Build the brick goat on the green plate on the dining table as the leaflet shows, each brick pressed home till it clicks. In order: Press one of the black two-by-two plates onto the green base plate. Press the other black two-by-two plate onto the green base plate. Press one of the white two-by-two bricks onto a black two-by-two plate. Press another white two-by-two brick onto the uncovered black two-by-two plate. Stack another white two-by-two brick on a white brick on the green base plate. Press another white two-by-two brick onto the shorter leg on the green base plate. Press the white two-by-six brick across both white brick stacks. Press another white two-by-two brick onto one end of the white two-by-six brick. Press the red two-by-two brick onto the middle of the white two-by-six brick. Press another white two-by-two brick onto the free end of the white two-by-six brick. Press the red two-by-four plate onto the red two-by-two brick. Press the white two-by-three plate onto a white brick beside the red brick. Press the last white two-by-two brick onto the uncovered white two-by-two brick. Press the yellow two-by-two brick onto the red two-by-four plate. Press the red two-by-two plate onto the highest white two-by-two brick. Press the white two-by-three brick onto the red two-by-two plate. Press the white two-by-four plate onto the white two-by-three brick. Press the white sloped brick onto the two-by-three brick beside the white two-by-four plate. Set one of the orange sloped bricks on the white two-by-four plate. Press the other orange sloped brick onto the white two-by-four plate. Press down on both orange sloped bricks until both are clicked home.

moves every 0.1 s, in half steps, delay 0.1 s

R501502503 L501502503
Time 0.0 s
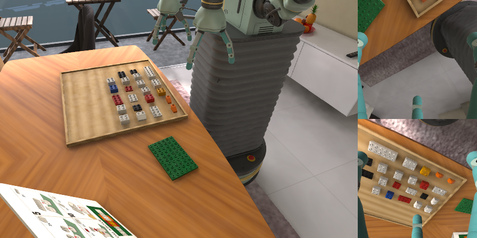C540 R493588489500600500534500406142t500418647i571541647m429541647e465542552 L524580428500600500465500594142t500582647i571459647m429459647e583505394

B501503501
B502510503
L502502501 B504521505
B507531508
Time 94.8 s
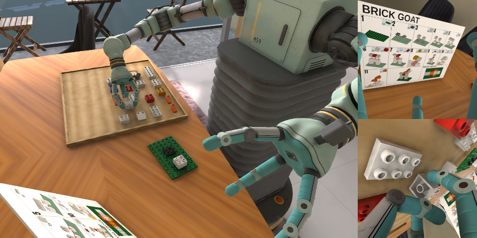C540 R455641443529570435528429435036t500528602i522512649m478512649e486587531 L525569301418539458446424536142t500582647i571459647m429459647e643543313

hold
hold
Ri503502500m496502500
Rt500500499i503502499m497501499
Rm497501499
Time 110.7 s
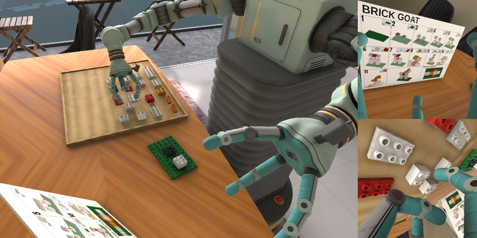C540 R454634445525579444532438428050t500529602i530518646m469518646e484582533 L525569301418539458446424536142t500582647i571459647m429459647e643543313

R507474488546500520500
R508478482547500522500
R509480480547500522500
R509482478547500522500
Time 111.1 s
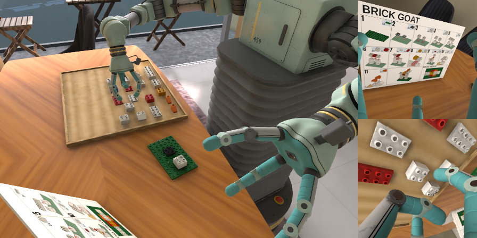C540 R455630444516593466538462415050t500529602i530518646m469518646e479574527 L525569301418539458446424536142t500582647i571459647m429459647e643543313

R511482479547500522500
R513482475544500519500
R513482475540500517500
R510486482528500512500
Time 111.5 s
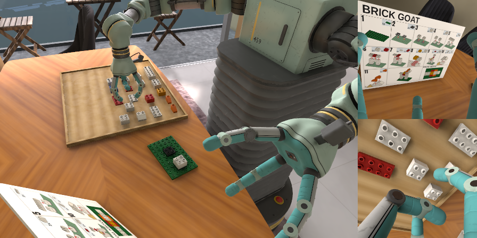C540 R456628441506599488541486410050t500529602i530518646m469518646e474567515 L525569301418539458446424536142t500582647i571459647m429459647e643543313

R506492492516500509500
hold
hold
R501502503500500500500
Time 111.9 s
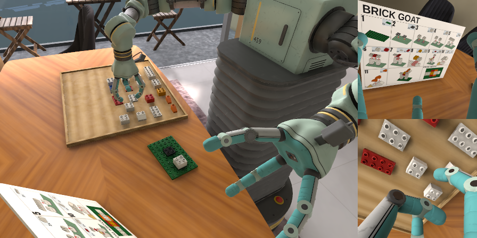C540 R457626439500600500541500409050t500529602i530518646m469518646e472563508 L525569301418539458446424536142t500582647i571459647m429459647e643544313

hold
Rt500473531i496498500m504498500
Rt500442542i502501500m498501500
Rt500443537
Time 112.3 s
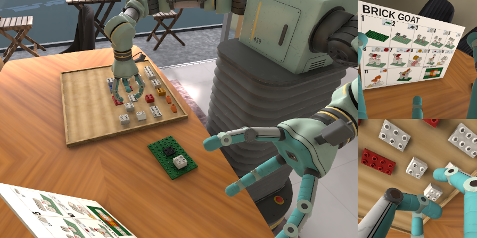C540 R457626439500600500541500409041t500518619i529517646m471517646e472563507 L525569301418539458446424536142t500582647i571459647m429459647e643544314

Rt500459516i504502500
Rt500481504
hold
hold
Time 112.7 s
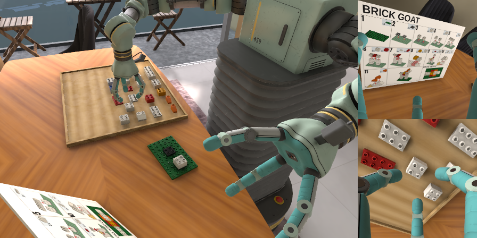C540 R457626439500600500541500409057t500465646i533519646m468519646e472563507 L525569301418539458446424536142t500582647i571459647m429459647e643544313

Rt500498501
R501504503t500503501i497498500m503498500
R501520503500502500500i496498500m504498500
R501540503t500505500m504498500
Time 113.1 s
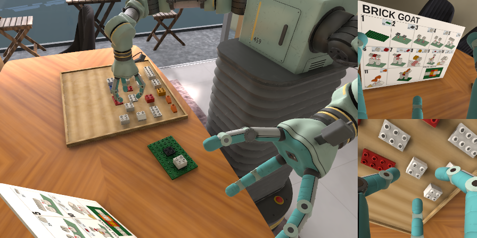C540 R457626439500600500541500409056t500464647i532518646m469518646e472563507 L525569301418539458446424536142t500582647i571459647m429459647e643544313

R501550503t500504500i496498500m504498500
R501550503500502500500t500504499i496498499m504498499
R501546503t500512496i485492495m514491495
R501542503t500503499i497498499m503498499
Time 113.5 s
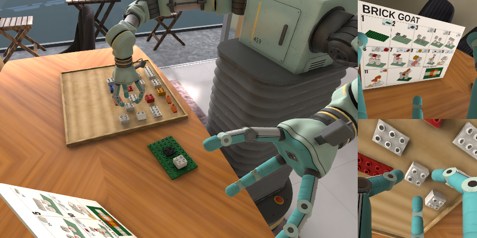C540 R457633439501600500540500408045t500470646i527516646m474516646e473566507 L525569301418539458446424536142t500582647i571459647m429459647e643544313

R501538503t500509498i490494497m510494497
R501530503t500494502i506503503m494504503
R501520503
R501514503t500492502i507505503m492505503
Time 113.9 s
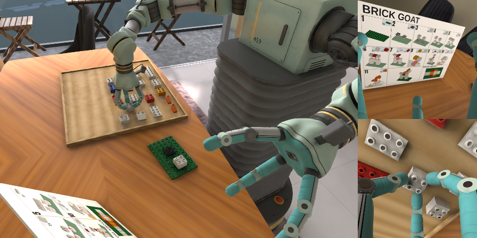C540 R457638439500600500540500408033t500475645i521512644m479512645e473570507 L525569301418539458446424536142t500582647i571459647m429459647e643543313

Rt500497501m495504502
Rm498501500
Ri501500500
Ri499500500m501499500
Rt500505500i495497500m504497500
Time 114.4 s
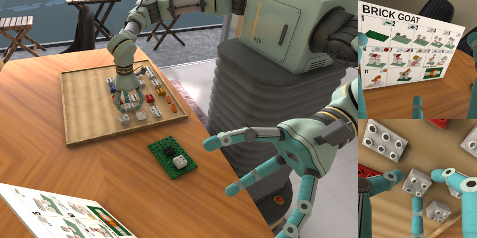C540 R457639439501600500540500408046t500469647i527516647m473516647e473571506 L525569301418539458446424536142t500582647i571459647m429459647e643543314

hold
Rt500505500i495497500m505497500
Rt500505500i495497500m505498500
Rt500505500i495497500m505498500
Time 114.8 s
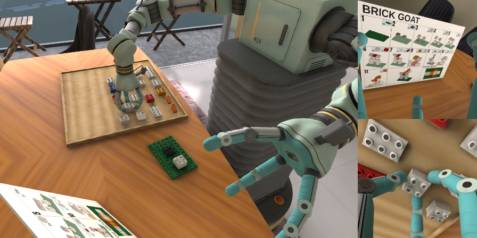C540 R457639439501600500540500408036t500475647i523513647m477513647e473571506 L525569301418539458446424536142t500582647i571459647m429459647e643544313

Rt500502500i499500500m500500499
Rt500505498i492496497m508496497
Rt500510495i485492492m515492493
Rt500514493i480489489m520489490
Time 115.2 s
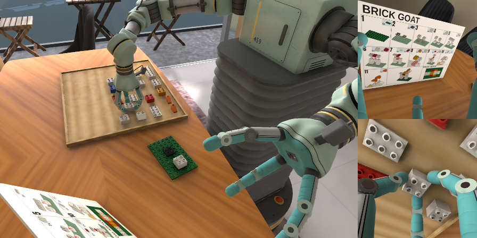C540 R457639439500600500540500408033t500477647i521512647m478512647e473571506 L525569301418539458446424536142t500582647i571459647m429459647e643544313

Rt500513494
Rt500512495i482490491m519490491
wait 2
R501484503m519491491
R503466499
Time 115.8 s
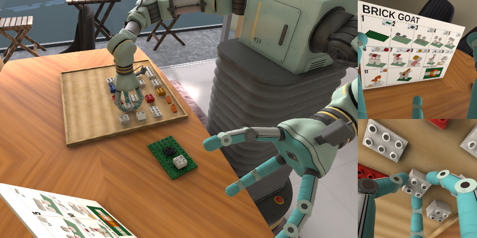C540 R457639439500600500540500408031t500478646i520511646m478512646e473571506 L525569301418539458446424536142t500582647i571459647m429459647e643543313

R517446481499498502500
R533440458
R557452429500494500500
R572470407500492500500
